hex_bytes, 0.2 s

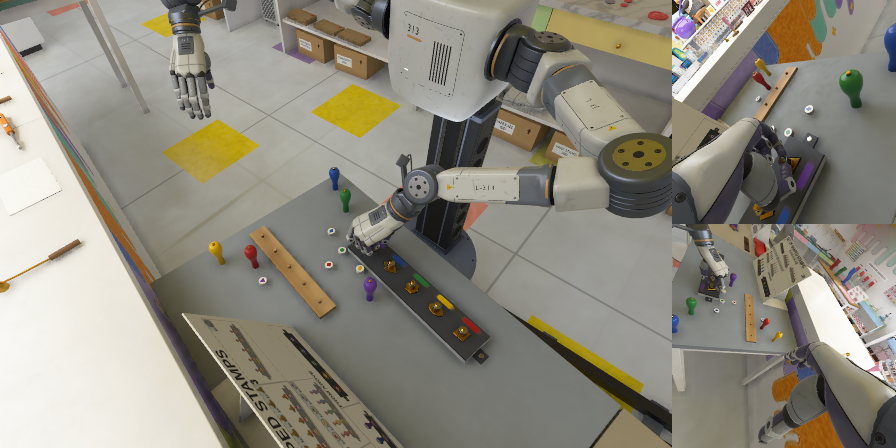R -327 525 826, 0 100 0, 7 0 -100, 96, tips 15 -12 123, 21 106 124, 4 106 125, -13 107 122, -28 104 102. L 39 746 545, 0 100 0, 99 0 14, 3, tips 18 -33 106, 19 -59 108, 6 -44 64, -10 -41 57, -22 -42 52. Base. Camera 1638, -4 77 63, 100 5 0

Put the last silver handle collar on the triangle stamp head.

800800800800800800000800800800800800800800800800800800800800800800801801832800800800FFF800800800800800800800800800800800800800800800800800800
